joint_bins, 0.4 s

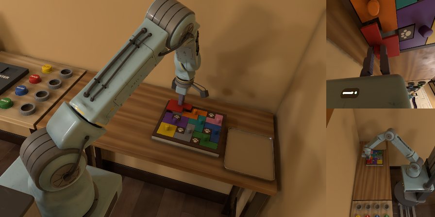R joints 34 49 20 94 -35 47 -98, 582 -193 64, 1 1 -100, -99 12 -1, 14. Torso joints 525. Base. Camera -249 -307 726, 74 16 -65, 28 -96 7

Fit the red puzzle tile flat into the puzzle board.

128 131 126 130 128 122 131 17 128 128 128 128
